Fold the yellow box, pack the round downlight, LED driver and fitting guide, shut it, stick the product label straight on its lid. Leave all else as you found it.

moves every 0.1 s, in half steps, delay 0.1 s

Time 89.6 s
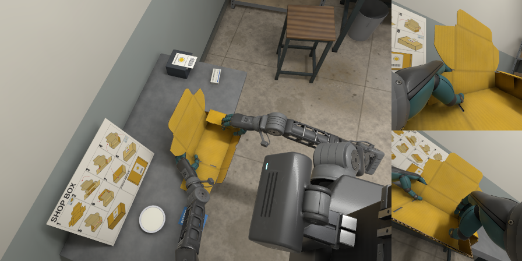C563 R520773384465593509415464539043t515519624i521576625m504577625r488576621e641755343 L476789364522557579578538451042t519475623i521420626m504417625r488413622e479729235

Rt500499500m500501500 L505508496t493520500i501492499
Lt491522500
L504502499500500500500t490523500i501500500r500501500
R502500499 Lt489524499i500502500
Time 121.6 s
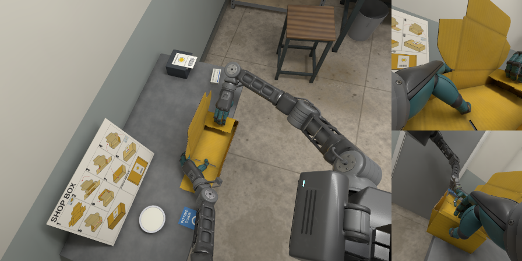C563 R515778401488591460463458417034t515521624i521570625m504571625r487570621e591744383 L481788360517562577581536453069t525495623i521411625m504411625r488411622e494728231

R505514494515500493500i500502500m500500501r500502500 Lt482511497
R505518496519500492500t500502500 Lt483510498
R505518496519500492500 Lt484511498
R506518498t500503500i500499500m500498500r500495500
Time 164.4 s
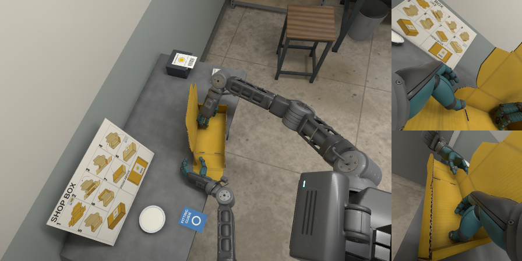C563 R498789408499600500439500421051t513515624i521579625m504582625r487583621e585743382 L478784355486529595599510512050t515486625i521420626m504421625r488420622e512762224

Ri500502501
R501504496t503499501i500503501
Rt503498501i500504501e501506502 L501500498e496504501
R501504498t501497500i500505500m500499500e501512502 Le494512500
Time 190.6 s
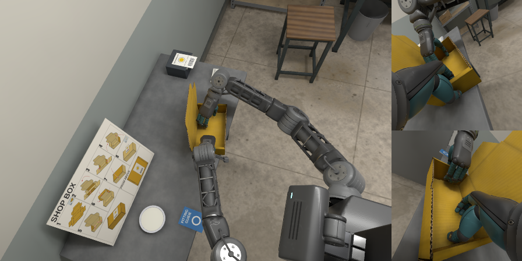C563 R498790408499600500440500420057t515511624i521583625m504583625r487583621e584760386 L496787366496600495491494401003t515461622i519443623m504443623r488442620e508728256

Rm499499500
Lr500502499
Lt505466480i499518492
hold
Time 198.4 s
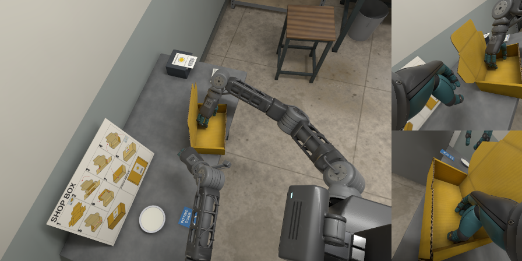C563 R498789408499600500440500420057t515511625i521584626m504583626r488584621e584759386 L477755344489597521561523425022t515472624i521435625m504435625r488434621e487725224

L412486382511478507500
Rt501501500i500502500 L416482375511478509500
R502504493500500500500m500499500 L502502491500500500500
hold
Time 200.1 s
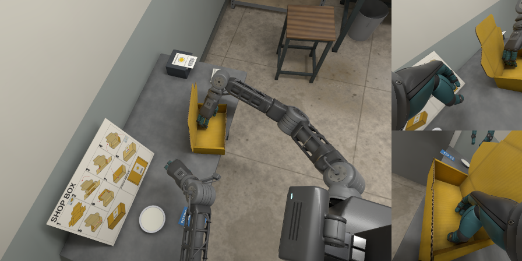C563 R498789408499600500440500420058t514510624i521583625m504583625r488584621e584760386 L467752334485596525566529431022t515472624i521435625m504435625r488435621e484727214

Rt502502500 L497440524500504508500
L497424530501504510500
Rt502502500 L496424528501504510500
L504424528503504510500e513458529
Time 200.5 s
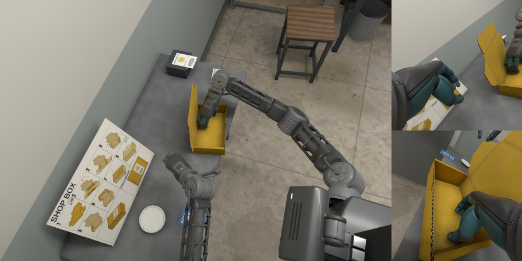C563 R498789408499600500440500420057t515511624i521583625m505583625r488584621e584760386 L466743338481595525564531430022t515472624i521435625m504435625r488435621e486723218

L508424527504506507500e513458523
L512422526504506507500
Rm499499499 L516424524506508506500
L520424523506508506500
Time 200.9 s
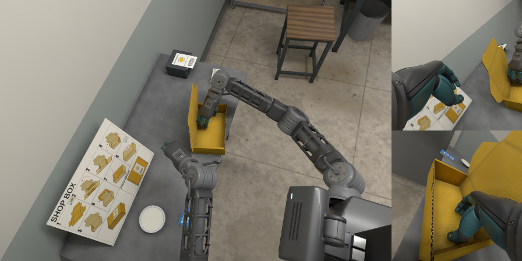C563 R498789408499600500440500420057t515511624i521583625m505583625r488584621e584760386 L467727343477593528559536428022t515472624i521435625m504435625r488435621e488715223

Rm499500500 L519426521507508504500
L519424521507508504500
L517432520506508505500
L512456513504506505500
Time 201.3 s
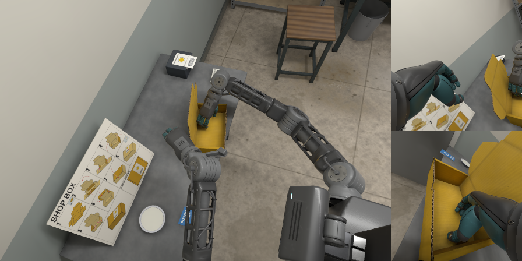C563 R498789408499600500440500420057t515511624i521583625m504582625r488584621e584760386 L471712348476591534554541427022t515472624i521435625m504435625r488435621e491709228

L504484505
hold
hold
hold
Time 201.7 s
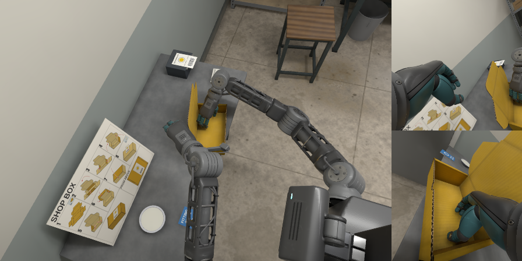C563 R498789408499600500440500420057t515511624i521583625m503582625r488584621e584760386 L472706350475590536551544426022t515472624i521435625m504435625r488435621e493707230

Rt501501500
L500500500
L499500502
hold
Rt500500501 L501500502
hold
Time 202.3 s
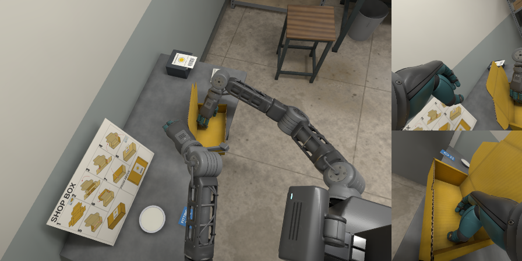C563 R498789408499600500440500420057t515511624i521583625m503582625r488584621e584760386 L472706351475590536551544426022t515472624i521435625m504435625r488435621e493707230

hold
hold
R500498500
R499494496498502501500
R495494483498508501500t500500499
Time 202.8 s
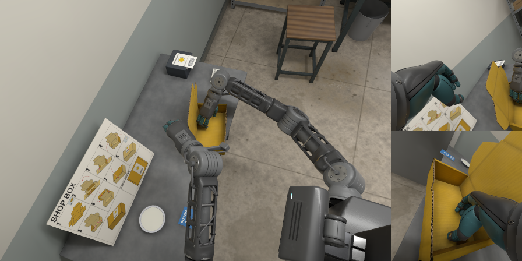C563 R498789407499600500440500420057t515511625i521583625m503582625r488584621e584760386 L472706351475590536551544426022t515472624i521435625m504435625r488435621e493707230

R492496467500516500500
R489498455500520500500
R487500452500522500500r499500500
R486500454498524501500
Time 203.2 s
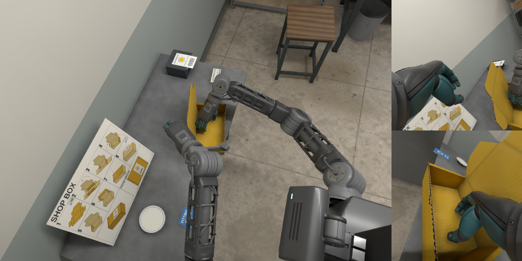C563 R496788401500600500432500427056t515511624i521583625m503582625r488584621e587762386 L472706351475590536551544426022t515472624i521435625m504435625r488435621e493707230

R487500456499524502500
R487500456499524502500
R486500454500524500500
R486500454500522500500
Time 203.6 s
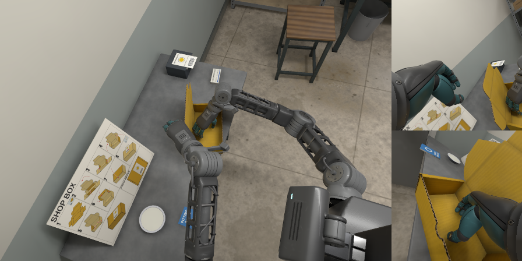C563 R494788392499600500421499439057t515511624i521583625m503582625r487584621e592765385 L472706351475590536551544426022t515472624i521435625m504435625r488435621e493707230

R487500456500520500500
R491500471498514501500
hold
hold
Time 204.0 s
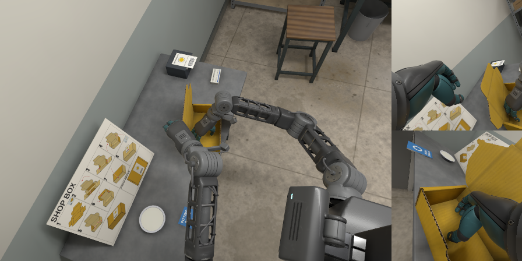C563 R492788385499600500414499450057t515511624i521583625m503582625r487584621e594767385 L472706351475590536551544426022t515472624i521435625m504435625r488435621e493707230

Rr501500500
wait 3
Rr499500500
R499498502
R497498503
R497498503
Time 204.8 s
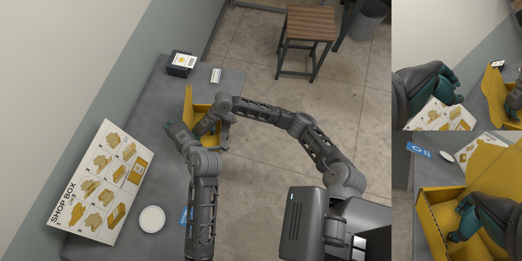C563 R491788385499600500414499449057t515511624i521583625m503582625r487584621e594767384 L472706351475590536551544426022t515472624i521435625m504435625r488435621e493707230

hold
hold
hold
R500506500
R500512500
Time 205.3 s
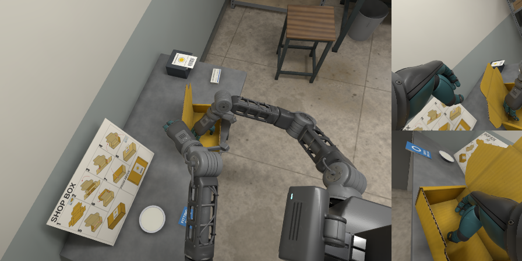C563 R491788385499600500414499449057t515511624i521583625m503582625r487584621e594767384 L472706351475590536551544426022t515472624i521435625m504435625r488435621e493707230

R500518500
R500516500
R500516500
R499516496500502500500
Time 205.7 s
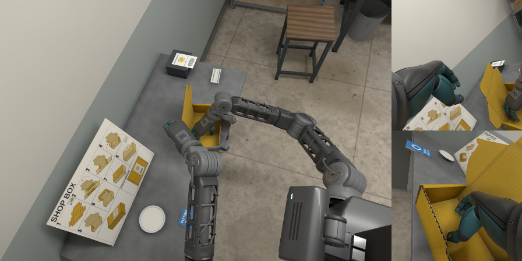C563 R491789385499600500414499449057t516511624i521583625m503582625r487583621e594768384 L472706351475590536551544426022t515472624i521435625m504435625r488435621e493707230

R495516483500508500500
R488514466500514500500t498500501
R482514453498520501500r500501500
R478514448496522501500m501501500
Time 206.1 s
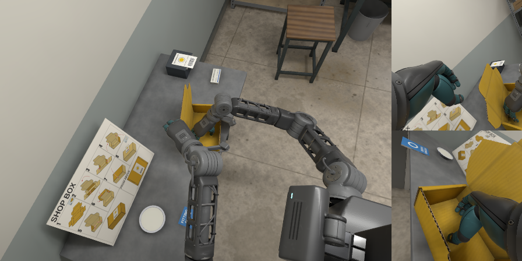C563 R490790384499600502411500454060t512508624i521583625m503582625r487582622e594768384 L472706351475590536551544426022t515472624i521435625m504435625r488435621e493707230

R481514449496524501500t506505501i500500501
R483514451498524499500t509506501
R483512451498526501500t511507501
R481514449498526501500t510506500r500502500
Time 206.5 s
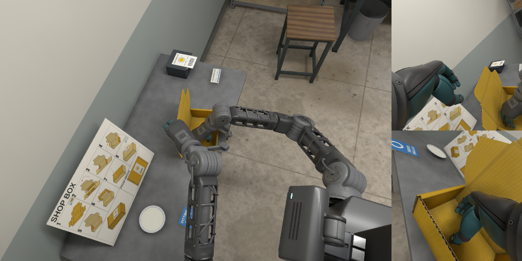C563 R486790375499600501405500468059t509508624i521582625m504583625r488583622e593770383 L472706351475590536551544426022t515472624i521435625m504435625r488435621e493707230

R483514451498526501500t509505500
R483514451496524501500
R489514464t508505500
R493514477498506501500
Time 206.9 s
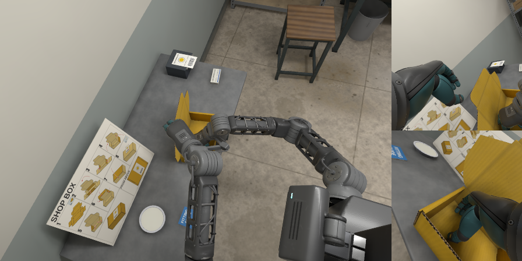C563 R483790368499600502401500485056t514511624i521582626m504582625r488583622e590773380 L472706351475590536551544426022t515472624i521435625m504435625r488435621e493707230

hold
hold
hold
R505474496t503504500m500501500r500498500
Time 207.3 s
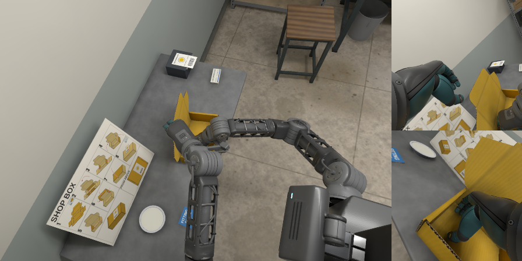C563 R482790366499600502401500488056t516511624i521582626m504582625r488584622e589773380 L472706351475590536551544426022t515472624i521435625m504435625r488435621e493707230

R515436502t500510500i500496499m500498500r500495500
R526412509500504506500t498518498i500489499m500494500
R537426512498510509500t498519497i500488499m500492499r500494500
R545444509499514511500t498497500i500500501m500499500
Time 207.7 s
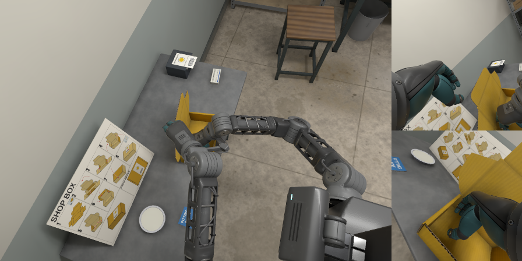C563 R484780366498600501401498488043t517521624i521578625m504580625r488580622e589770382 L472706350475590536551544426022t515472624i521435625m504435625r488435621e493707230

R547458504499514511500t499501500i500497500m500497500r500495500
R549470504499514511500t499491502i500501500m500497501
R550480506497514511500t500499501i500496500r500495500
R550492508498514513500m500496500e578486510
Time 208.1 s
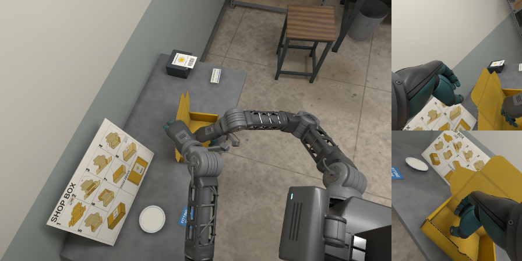C563 R493770367491600501400491498033t515525623i521572625m504575625r488574622e599767385 L472706351475590536551544426022t515472624i521435625m504435625r488435621e493707230

R550504506500514513500t500504500i500497500m500499500r500496500
R533528505t500502500i500497500m500496500
R513548502t500506499i500495499m500498500r500496500
R500562500t500502500i500497500m500496500
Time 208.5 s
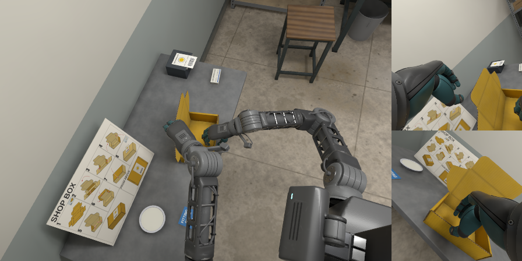C563 R502771369483599502402483506030t515526624i521570625m504572625r488570622e614765386 L472706351475590536551544426022t515472624i521435625m504435625r488435621e493707230

R498558499t500506499i500496499m500498499
R500540500t501515496i500491498m500495499
R500516500500502500500t500502500i500498500m500499500
Rt501508498i500495499m500496499
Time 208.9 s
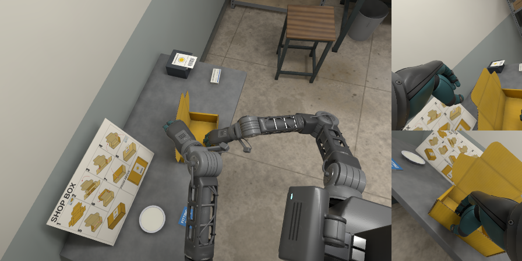C563 R502782368483599502402483506018t516533623i521564624m504567625r488567622e617769384 L472706351475590536551544426022t515472624i521435625m504435625r488435621e493707230

Rt499493503i500502502m500497501r500497500
Rt500500501i500499500m500499500
Rt499497502i500499501m500498501r500496500
Rt500503499i500498499r500496500
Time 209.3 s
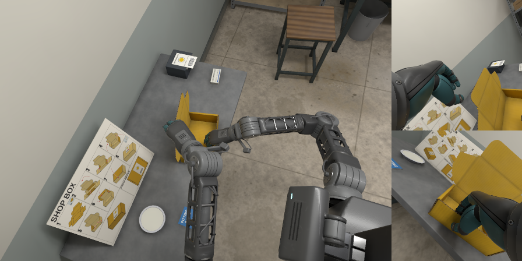C563 R502782368483599502402483507014t515533624i521562625m504564625r488565622e617769384 L472706351475590536551544426022t515472624i521435625m504435625r488435621e493707230

Rt501512496i500493498m500496499
Rt500502500i500499500m500499500
Rt501507498i500496499m500498499r500497500
Rt501512495i499493497m500496498r500496500
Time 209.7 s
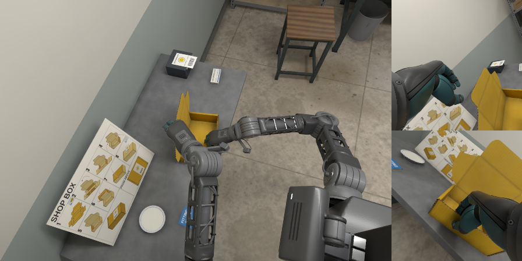C563 R502782368483599502402483507004t516540622i521557624m505561625r488561622e617769384 L472706351475590536551544426022t515472624i521435625m504435625r488435621e493707230

Rt502522490i499487495m500493497r500496500
Rt502519492
Rt502516493i499487495
Rt502516493i499485495m500496499r500498500
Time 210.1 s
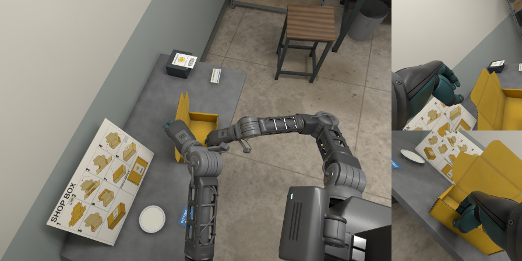C563 R502782369483599502402483507000t516545621i521557624m504557623r488557622e617769384 L472706351475590536551544426022t515472624i521435625m504435625r488435621e493707230

Ri500485494
Rt502517492i500485494m500495499r500498500
Rt502519491i500484493m500495498r500498500
Ri499485494r500495498
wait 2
R498500486500508500500
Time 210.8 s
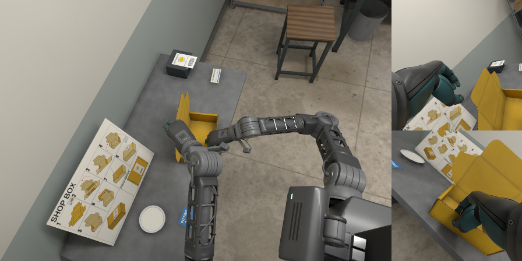C563 R502782368483599502402483507000t516544622i522556625m504556623r487554622e617769384 L472706351475590536551544426022t515472624i521435625m504435625r488435621e493707230

R494498473500518500500
R490498461500522500500
R488498462500524500500
R489500464500524500500
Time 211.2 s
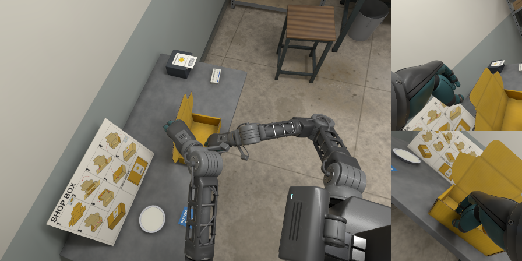C563 R501782363483599503403483519000t516543622i522556625m504556623r487554622e614771383 L472706351475590536551544426022t515472624i521435625m504435625r488435621e493707230

R489500464500524500500
R487502464500524500500i498484493
R488502466500522500500
R493500477500514500500
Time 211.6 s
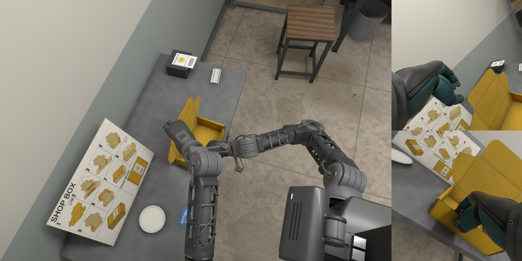C563 R499782356484599506408483535000t516543622i523556625m504556623r487554622e605777380 L472706351475590536551544426022t515472624i521435625m504435625r488435621e493707230

hold
hold
hold
hold
